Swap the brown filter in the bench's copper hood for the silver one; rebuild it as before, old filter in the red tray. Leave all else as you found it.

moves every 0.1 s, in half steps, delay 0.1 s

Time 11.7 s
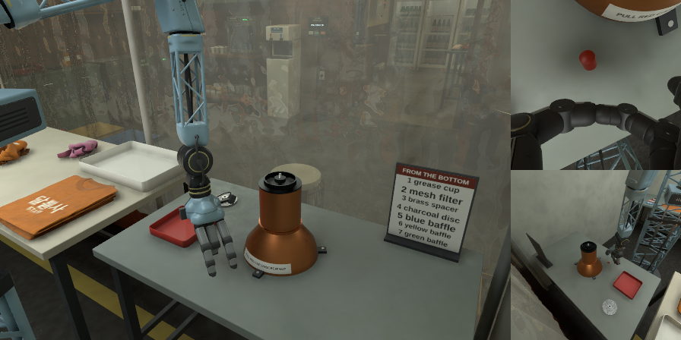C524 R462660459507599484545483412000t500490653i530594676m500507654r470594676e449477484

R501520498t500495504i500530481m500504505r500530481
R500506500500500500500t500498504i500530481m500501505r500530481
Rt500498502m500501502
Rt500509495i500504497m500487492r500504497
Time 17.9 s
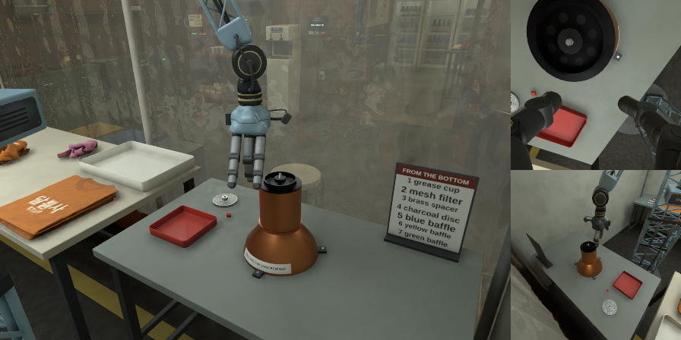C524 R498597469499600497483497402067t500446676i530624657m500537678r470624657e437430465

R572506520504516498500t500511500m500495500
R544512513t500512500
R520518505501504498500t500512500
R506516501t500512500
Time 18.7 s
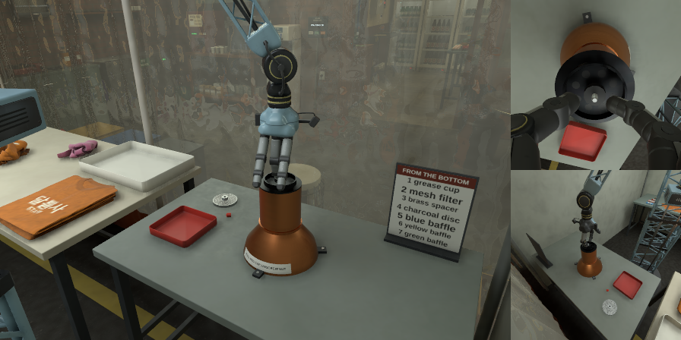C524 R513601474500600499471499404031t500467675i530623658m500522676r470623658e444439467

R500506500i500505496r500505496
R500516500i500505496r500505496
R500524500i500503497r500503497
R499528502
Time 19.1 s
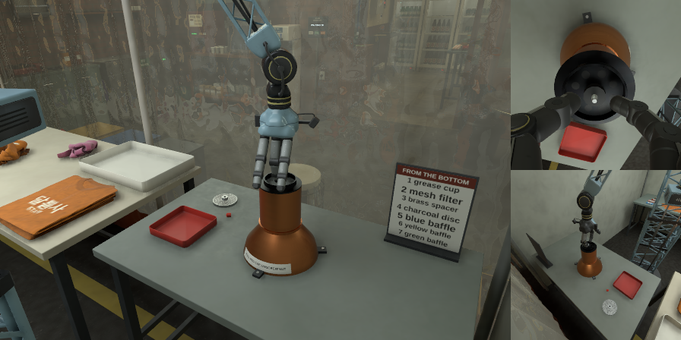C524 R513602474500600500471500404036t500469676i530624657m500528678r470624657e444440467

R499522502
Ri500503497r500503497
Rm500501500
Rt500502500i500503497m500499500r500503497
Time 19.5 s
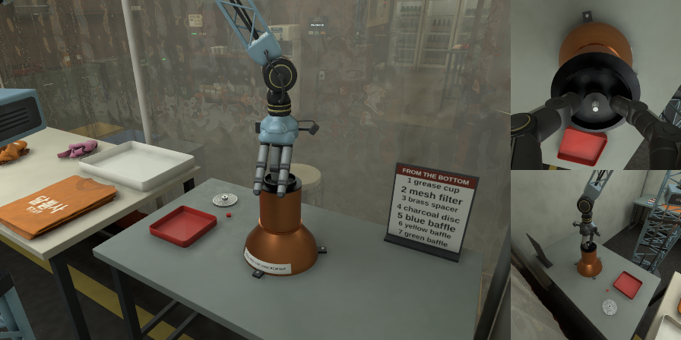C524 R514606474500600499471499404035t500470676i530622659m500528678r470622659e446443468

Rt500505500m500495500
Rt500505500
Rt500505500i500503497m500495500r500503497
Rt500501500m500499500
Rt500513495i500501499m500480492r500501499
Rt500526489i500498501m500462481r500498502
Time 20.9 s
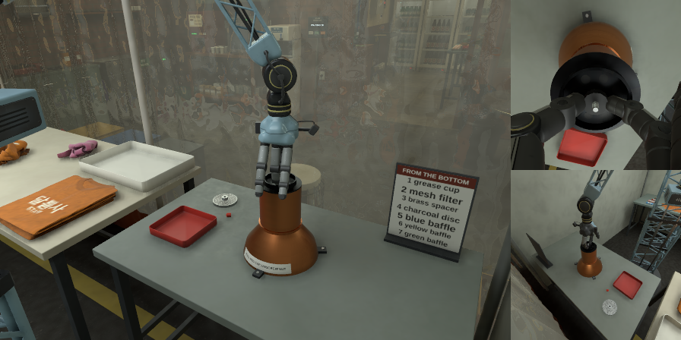C524 R514606474500600499471499404022t500476675i530604673m500521677r470606671e446443468

Rr500494503
R499496497r500496502
Rr500496502
hold
hold
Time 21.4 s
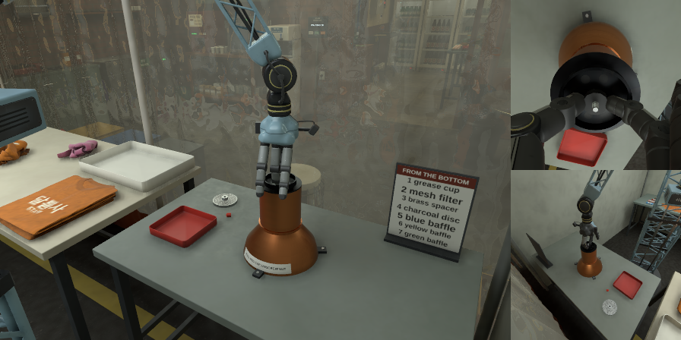C524 R514606474500600499471499404022t500476675i530603673m500521677r470598675e446443468

R498496499502456501500r500498501
R498496499500412500500
R499496497501386498500e529482438
R498496499501384498500
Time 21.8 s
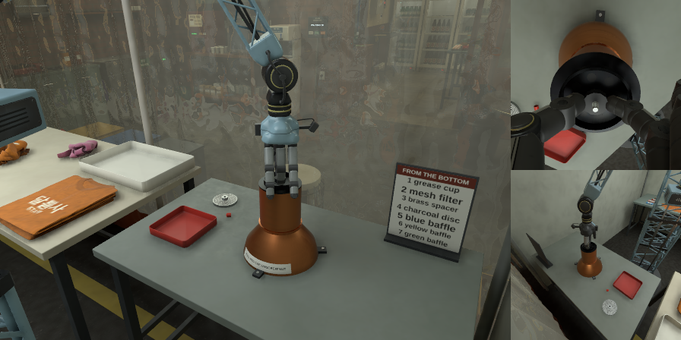C524 R514606474500600499508499400022t500476675i530603673m500521677r470597676e448442464

R498496499502384501500
R498496499499384502500
R498496499500382500500
R498496499500382500500
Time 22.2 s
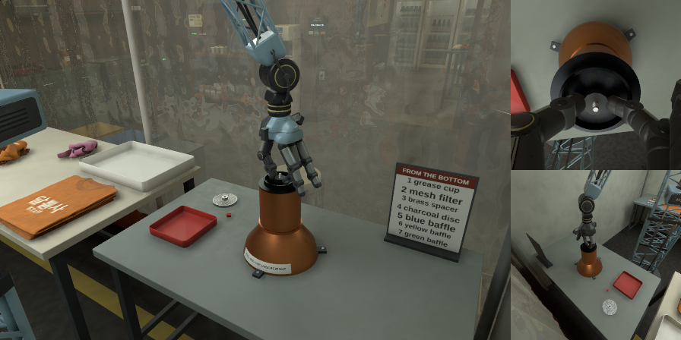C524 R514606474500600499577499437022t500476675i530603673m500521677r470596676e453440453

R498496499502384501500
R498496499502384501500e528500435
R498496499500384500500
R498496499500384500500
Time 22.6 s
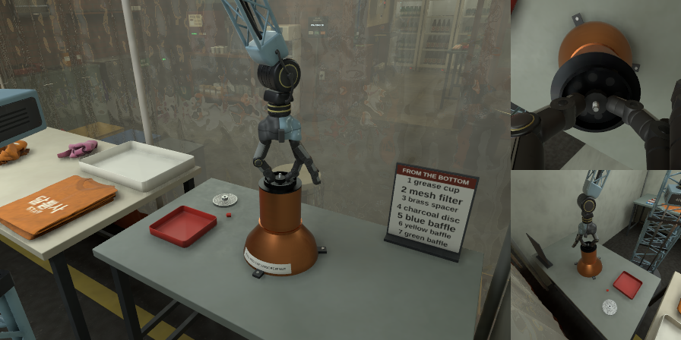C524 R514606474500600500599500512022t500476675i530603673m500522677r470596676e458440443

R498496499500384500500e527508437
R498496499499386502500
R498496499499386502500
R498496499500386500500
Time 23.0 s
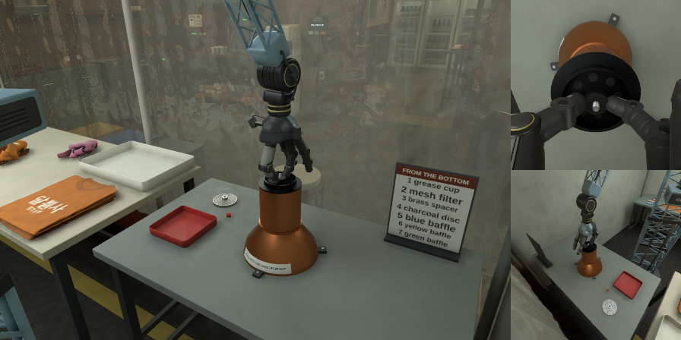C524 R514606474500600500561500580022t500476675i530603673m500522677r470596676e463442431

R497496498500386500500e522516436
R498496499500390500500
R498496499500392500500
R498496499500394500500
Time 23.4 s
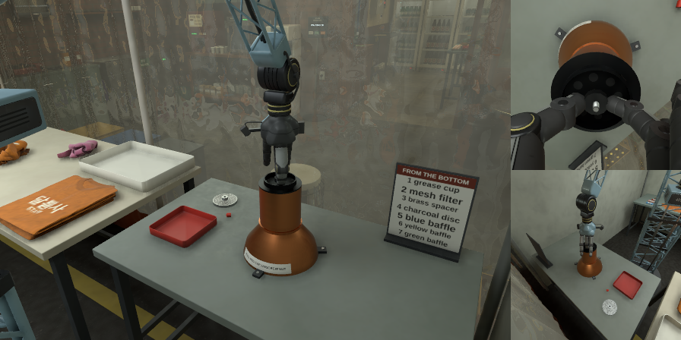C524 R514606474500600500487500599022t500476675i530603673m500522677r470596676e467445420

R497496498500396500500
R497496498498396499500e517526449
R498496499498398499500t500517494i500503498m500473489
R498496499500398500500t500501500i500501500m500499500
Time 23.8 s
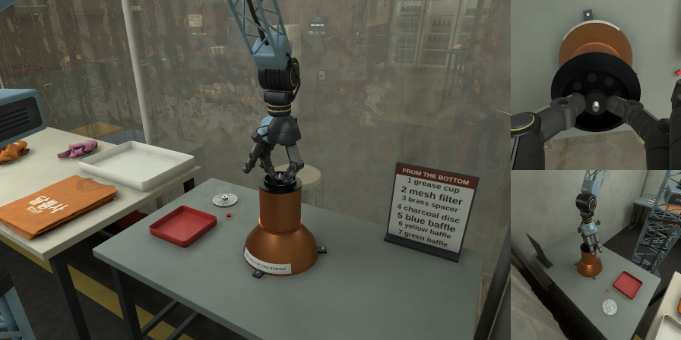C524 R514606474500600500424500565022t500476675i530603673m500522677r470596676e471450410

R499496497500412500500t500499500m500501500
R499498497500446500500
Rt500500499m500499499
Rt500499499m500500499r500502499
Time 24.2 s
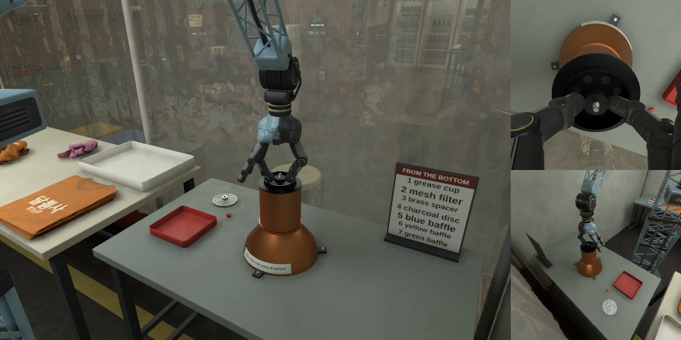C524 R514606474500600500402500520027t500474676i530603673m500524678r470596676e473455402

Rt500497500i500502499m500503500r500504498
Rt500496500i500501499m500503500
Rt500498500i500502499r500502499
R497500501i500510493r500512493
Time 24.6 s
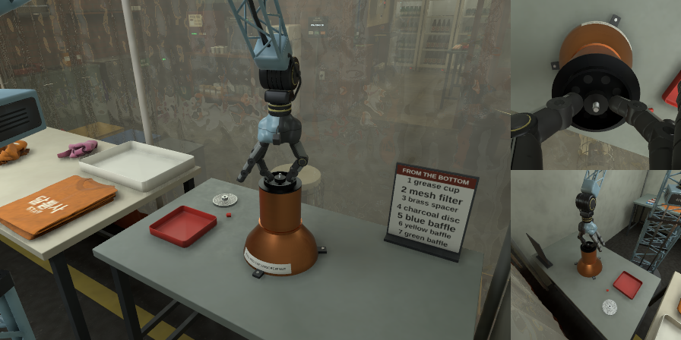C524 R514606474500600500402500520032t500471675i530604673m500527678r470600674e473455402

R499502502t500499500i500513491m500501500r500516490
R499502502i500508494r500519487
Rt500499501i500511491r500514490
Ri500509492r500509492
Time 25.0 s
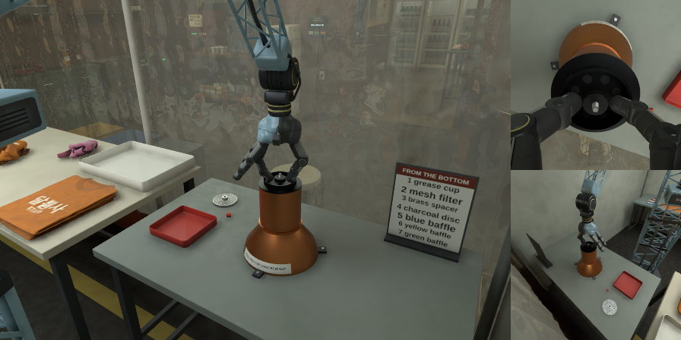C524 R513606474500600500402500520034t500470675i530615665m500528678r470616664e473455403

Rm500501501r500505496
hold
R500498500500526500500
R500498500500564500500e492482525
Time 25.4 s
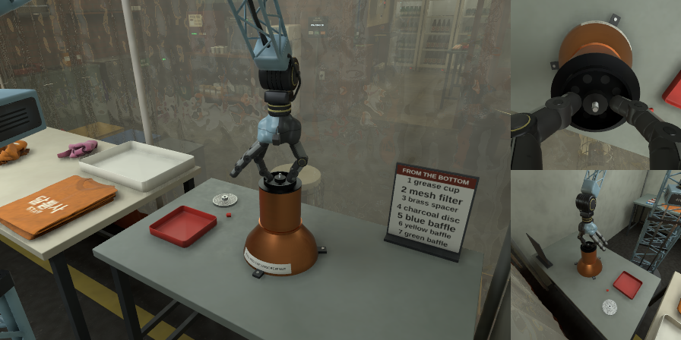C524 R513606474500600500402500521035t500470676i530623658m500528678r470624658e473455403

R499498502500592500500m500501500
R497498501500600500500
R500496500500602500500e485472544
R500498500500604500500
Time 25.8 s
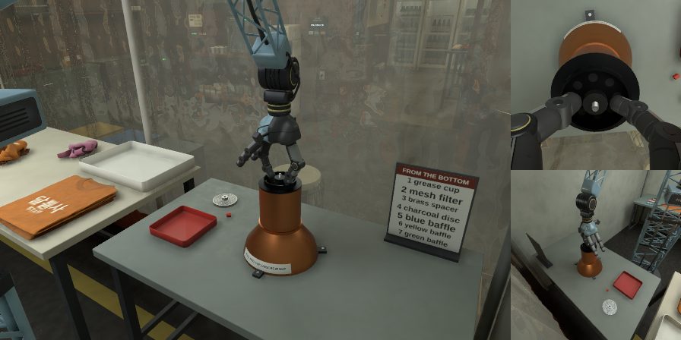C524 R513606474500600500433500574035t500470676i530623658m500528678r470624658e471450409

R500498500500606500500i500501500r500500499
R500498500500608500500r500501499
R500498500499610502500r500502498e480480549
R500498500499612502500r500505496
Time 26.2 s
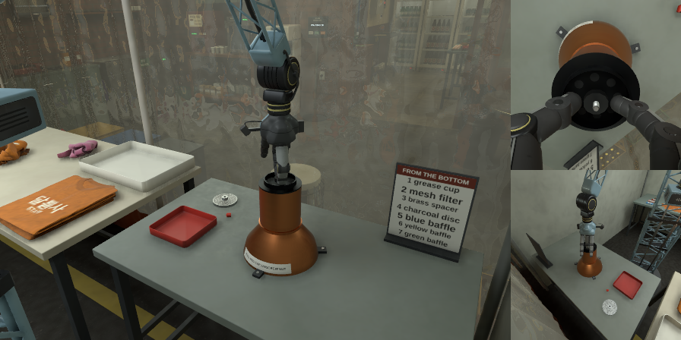C524 R513605474500600500501500600035t500470676i530624657m500529678r470621660e467445419

R498500499500612500500
R497500501500612500500r500502498
R497498501500614500500
R500500500500616500500e479490550
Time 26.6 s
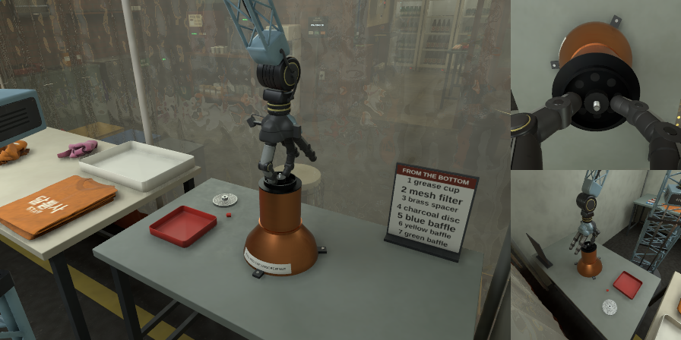C524 R513605474500600500572500570035t500470676i530624657m500529678r470625656e463441430

R500500500500616500500
R500500500500616500500
R500498500500618500500
R500500500500618500500
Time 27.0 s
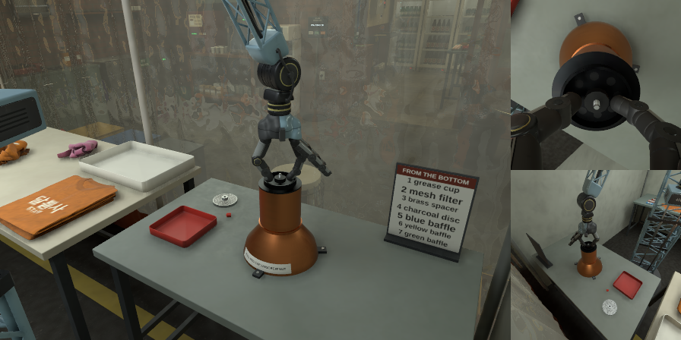C524 R513605474500600500600500495035t500470676i530624657m500529678r470625657e458440441

R500502500500616500500
R500502500500616500500
R499502502500616500500t500501500m500499500e475504553
R498502499500618500500t500504500m500496500
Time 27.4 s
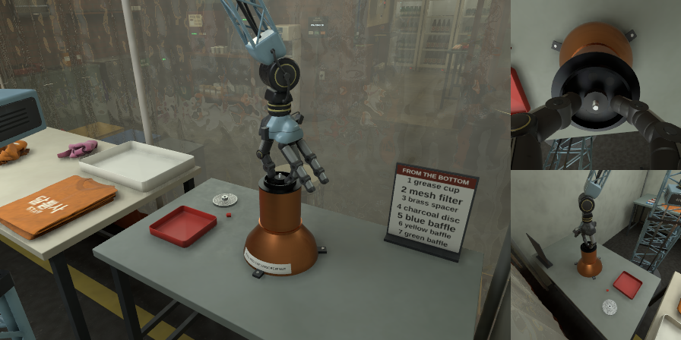C524 R514606474500600500564500423035t500470676i530624657m500529678r470625657e453440452

R498502499500616500500t500505499m500493498r500499501
R500502500500588500500t500516495i500496504m500476492r500495505
R502500501500544500500t500501500i500500499m500498500r500499500
R501500498500484500500t500508498i500498502m500488497r500498502
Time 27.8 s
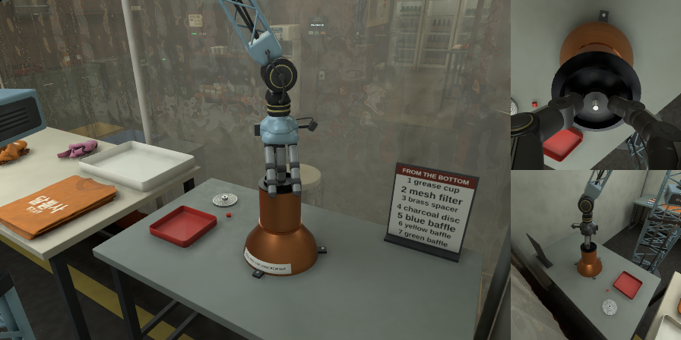C524 R513606474500600500499500400026t500474675i530622659m500523677r470622659e448442463

R501500498498430499500t500515495i500495504m500478492r500495504
R500500500498396499500t500518493i500492506m500474489r500492506
R502500501500386500500t500517494i500492506m500478491r500492506e530494443
R502500501500386500500t500513496i500492506m500482494r500492506
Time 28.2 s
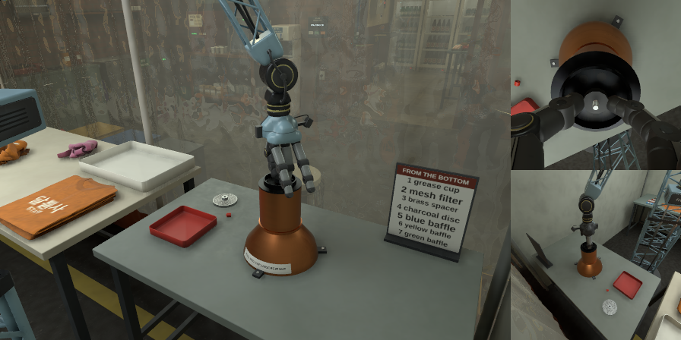C524 R513606474500600500546500411025t500474675i530617664m500523677r470616664e450441458

R502498501500386500500t500511497i500492505m500484495r500492505
R499498502500388500500t500510497i500492505m500485495r500492505
R499500502500388500500t500509498i500492505m500487496r500492505
R499500502502388501500t500508498i500492505m500488496r500492505e529502438
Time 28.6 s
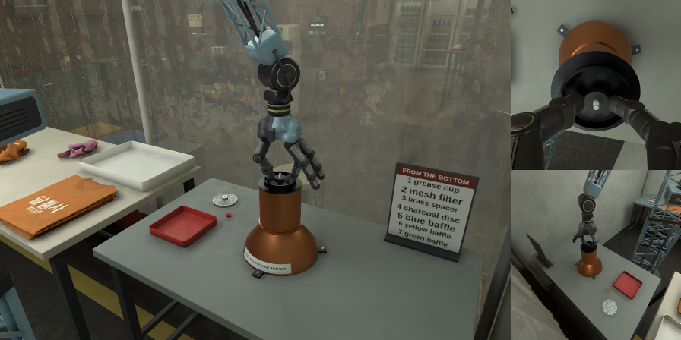C524 R513606474500600499595500470026t500474676i530608669m500524678r470607670e455440448

R499500502500386500500t500507498i500492505m500490497r500492505
R499500502500388500500t500505498i500492504m500491497r500493504
R499500502500388500500t500504499i500496502m500492498r500496502
R499500502500388500500i500499500m500493498r500499500e527514437
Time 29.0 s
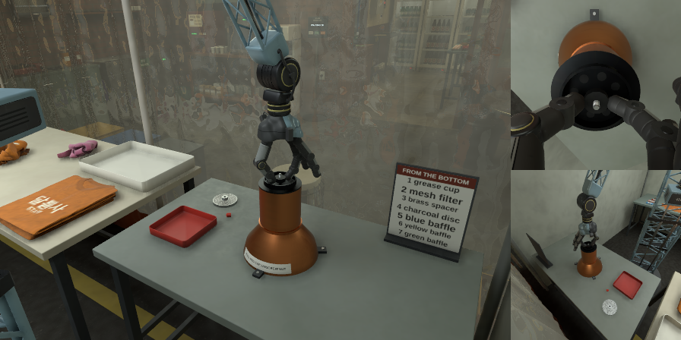C524 R514606474501600500588500547027t500474676i530598675m500524678r470599675e460440437

R497500501499388502500t500505499m500492498
R497500501499388502500i500499500m500491497r500500499
R496500502500388500500r500499500
R496500500500388500500i500499500m500492498
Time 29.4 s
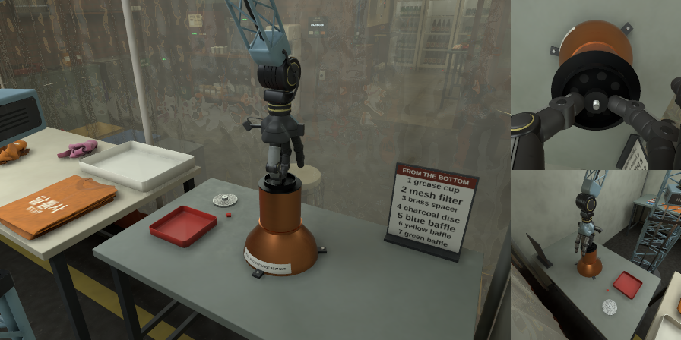C524 R514606474500600499529500596027t500474676i530597675m500524678r470598675e465443426

R496500500500392500500t500505498i500502499m500493498r500502499
R496500500499394502500t500504499i500505498m500494499r500504498
R496500500499396502500t500503499i500507497m500495499r500507497e521528443
R497500498500398500500i500508496r500508496
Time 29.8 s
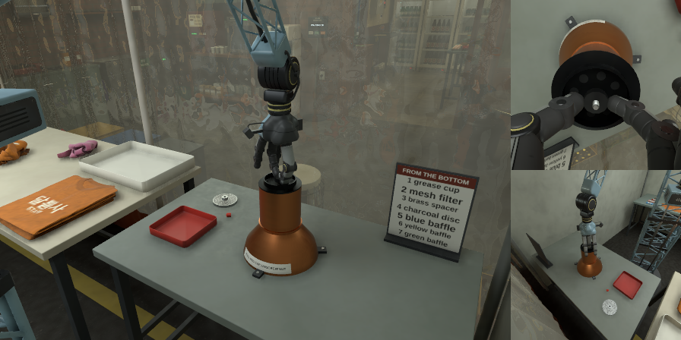C524 R514606474500600500456500590028t500473676i530600674m500524678r470600674e469447416

R495500497500398500500t500503499i500508496m500496499r500508496
R495500497500398500500i500508495m500497499r500507495
R497502498500400500500t500502499i500507495r500507495
R498502499500402500500i500507495m500498499r500507495e517538449
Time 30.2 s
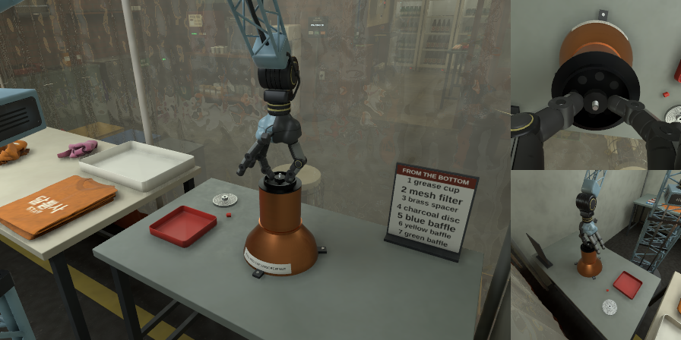C524 R513605474500600500408500539028t500473676i530610669m500524678r470609669e472452406

R498502499500404500500i500506496m500497499r500506496e517544445
R500500500500406500500t500504499i500503498m500496499r500503498
R498500499500408500500t500502499i500499500m500497499r500500501e513540456
R497500501500408500500t500500501i500497502m500499500r500498501e513542456
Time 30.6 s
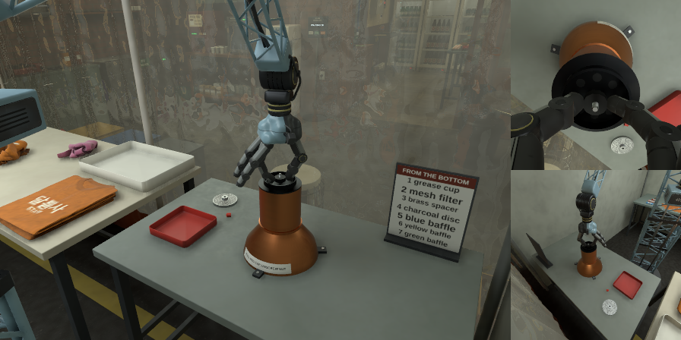C524 R514606474500600500404500473027t500473676i530616664m500523678r470615664e475459396

R498500499500414500500t500499500m500501500r500497502e512548453
R500500500500442500500t500499500r500499500
Rt500499500m500502500r500499500
R497500501500496500500t500499500m500502500
